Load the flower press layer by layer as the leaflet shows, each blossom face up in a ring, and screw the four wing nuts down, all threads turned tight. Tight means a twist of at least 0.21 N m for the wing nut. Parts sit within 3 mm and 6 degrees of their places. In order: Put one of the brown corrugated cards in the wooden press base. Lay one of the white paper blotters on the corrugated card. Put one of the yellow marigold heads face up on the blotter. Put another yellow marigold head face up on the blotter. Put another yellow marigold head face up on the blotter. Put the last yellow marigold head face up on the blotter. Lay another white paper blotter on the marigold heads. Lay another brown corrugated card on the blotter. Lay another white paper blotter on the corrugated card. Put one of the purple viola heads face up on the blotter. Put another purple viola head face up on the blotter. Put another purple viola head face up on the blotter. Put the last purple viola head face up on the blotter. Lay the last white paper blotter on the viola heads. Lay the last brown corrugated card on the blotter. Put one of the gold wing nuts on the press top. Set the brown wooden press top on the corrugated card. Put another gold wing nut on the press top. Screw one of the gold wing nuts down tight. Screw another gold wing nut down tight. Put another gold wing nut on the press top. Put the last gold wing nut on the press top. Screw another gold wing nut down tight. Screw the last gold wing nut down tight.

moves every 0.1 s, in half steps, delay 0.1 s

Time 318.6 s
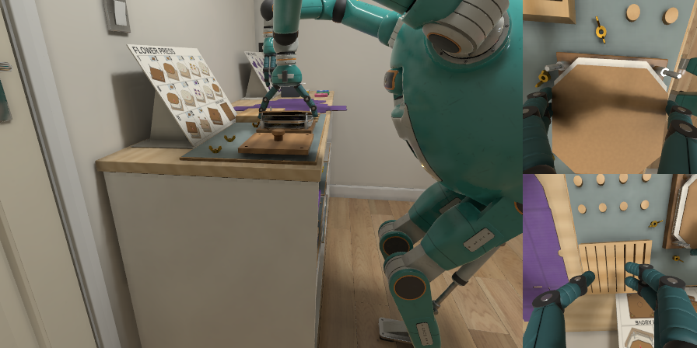C520 R510520549500600500477500403042t500470646i512529647m488529647e577460583 L518542495501600500598499478126t500584640i512418641m488416641e524448430

hold
hold
hold
hold
hold
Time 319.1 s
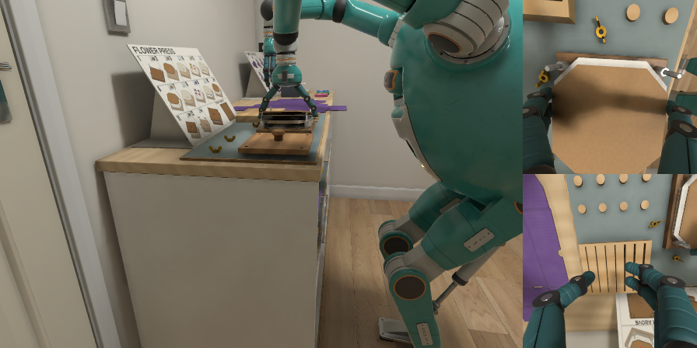C520 R510520549500600500477500403042t500470646i512529647m488529647e577460583 L518542495501600500598499478126t500584640i512418641m488416641e524448430

hold
hold
hold
hold
hold
